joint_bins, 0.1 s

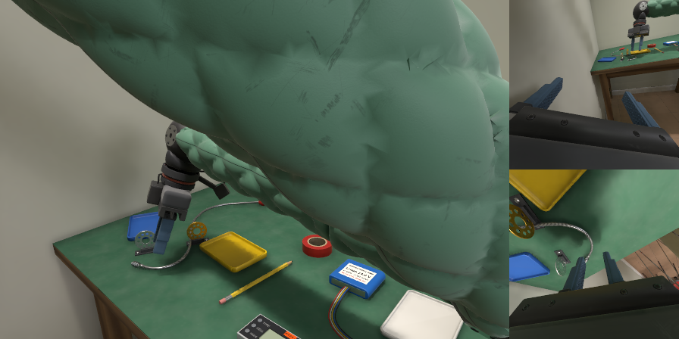R joints -3 51 -13 119 68 -86 116, 532 -352 861, -3 37 -93, -100 -8 0, 33. L joints -28 56 -29 132 50 12 131, 408 173 909, 69 -72 -7, -68 -60 -43, 110. Torso joints 825. Camera -65 -431 1171, 94 -18 -29, -20 -98 -5

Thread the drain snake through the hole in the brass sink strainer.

128 127 127 126 126 130 128 70 128 128 128 128 128 128 128 255 128
